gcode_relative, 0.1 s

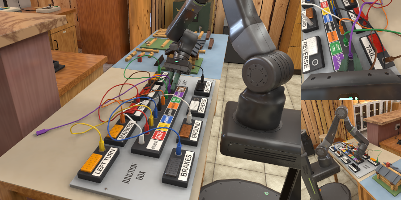R 404 -137 58, 17 63 -76, 97 -25 0, 13. Base. Camera 181 868 532, 26 -85 -46, -95 -30 0

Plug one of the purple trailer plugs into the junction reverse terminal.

G91 G1 X0.0 Y-0.1 Z-2.3 A0.0 B0.0 C0.0 S0.0
